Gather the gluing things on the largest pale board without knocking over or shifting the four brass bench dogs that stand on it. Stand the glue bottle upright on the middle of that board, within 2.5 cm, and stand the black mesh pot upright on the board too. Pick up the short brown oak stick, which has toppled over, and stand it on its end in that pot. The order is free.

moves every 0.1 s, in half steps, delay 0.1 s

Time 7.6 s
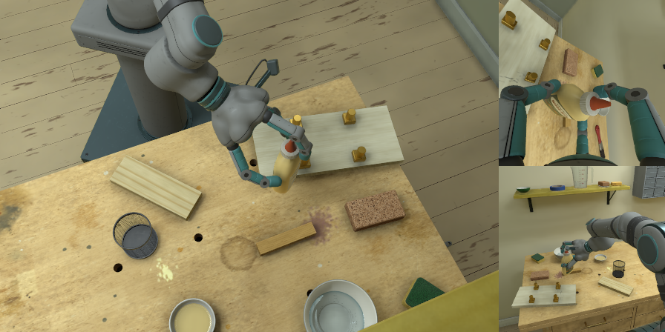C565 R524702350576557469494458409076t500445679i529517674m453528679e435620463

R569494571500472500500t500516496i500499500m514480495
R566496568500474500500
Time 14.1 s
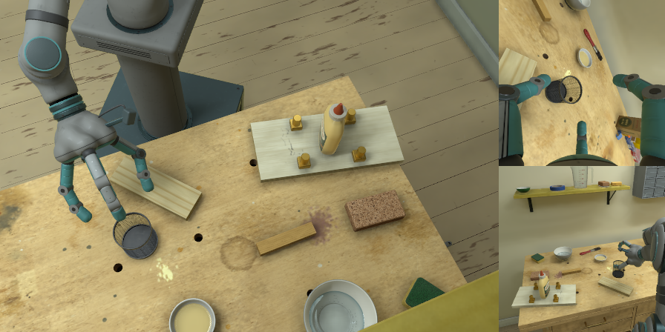C565 R437712327539558428437459434129t500426679i564537679m436537679e430619467

R507514488
R514528474
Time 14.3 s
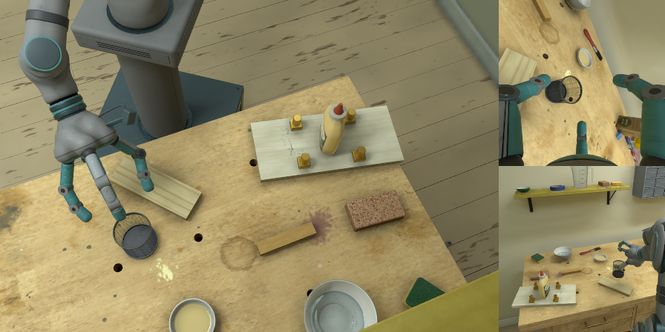C565 R438713326538558428437459434129t500426679i564537679m436537679e430620466

R520540464
R519546462
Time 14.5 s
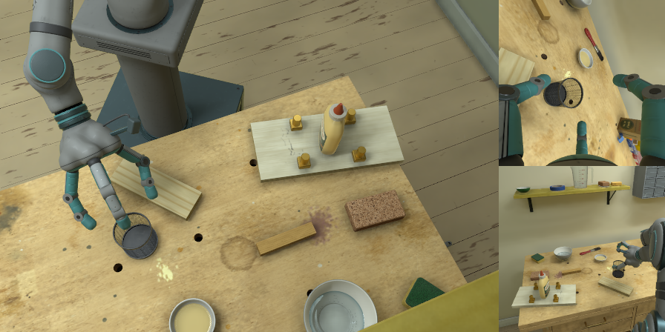C565 R440718322539558428437459434129t500426679i564537679m436537679e429621461

R517546469
R513542476
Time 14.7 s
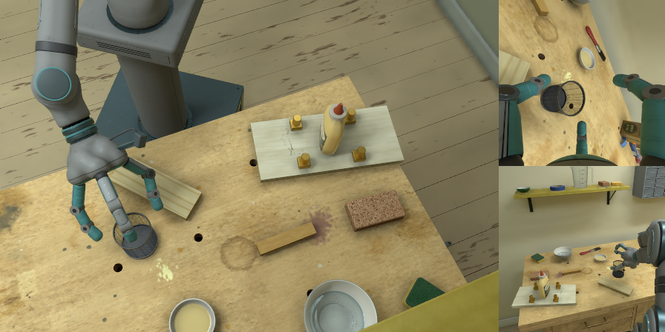C565 R442723318539558428437459433129t500426679i564537679m436537679e429623455

R509532485
R504524493
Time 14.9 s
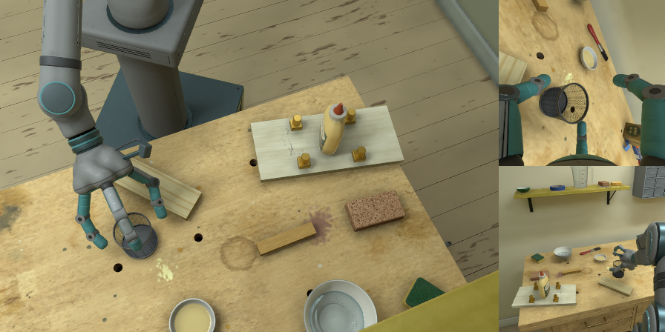C565 R443727316539558428437459434129t500426679i564537679m436537679e429625452

R501512496
hold
